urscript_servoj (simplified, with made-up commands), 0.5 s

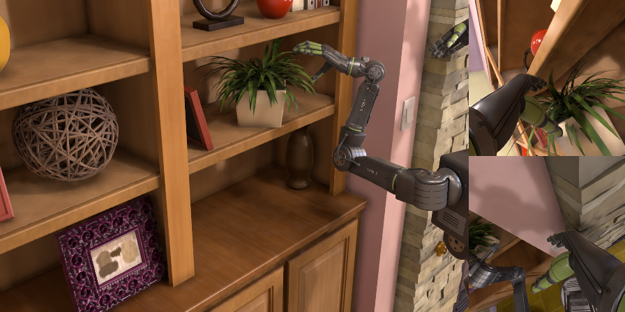R joints 143 32 -68 77 -67 99 -67, 353 -59 620, 5 81 -58, 87 -32 -37, 96, tips 15 -12 123, 21 106 124, 4 106 125, -13 107 122, -28 104 102. L joints 85 11 -13 102 -44 -94 6, 502 369 582, 55 71 -45, -27 -36 -89, 96, tips 15 12 123, 21 -105 124, 4 -107 125, -12 -107 122, -28 -104 102. Torso joints 450. Camera -1058 1343 1106, 82 -38 -42, -42 -91 -2
right: servoj([2.4981, 0.5523, -1.1819, 1.3509, -1.1650, 1.7255, -1.1779])
right: rq_move(0)
right: set_thumb([0.015, -0.012, 0.123])
right: set_index([0.021, 0.106, 0.124])
right: set_middle([0.004, 0.106, 0.125])
right: set_ring([-0.013, 0.107, 0.122])
right: set_little([-0.028, 0.104, 0.102])
left: servoj([1.4767, 0.1942, -0.2313, 1.7778, -0.7648, -1.6398, 0.1128])
left: rq_move(0)
left: set_thumb([0.015, 0.012, 0.123])
left: set_index([0.021, -0.105, 0.124])
left: set_middle([0.004, -0.107, 0.125])
left: set_ring([-0.012, -0.107, 0.122])
left: set_little([-0.028, -0.104, 0.102])
set_torso([0.450])

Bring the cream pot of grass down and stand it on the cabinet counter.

right: servoj([2.5046, 0.5434, -1.1820, 1.3297, -1.1652, 1.7333, -1.1865])
left: servoj([1.4811, 0.2830, -0.1754, 1.6120, -0.6680, -1.4711, 0.1981])
left: set_index([0.021, -0.106, 0.124])
set_torso([0.445])
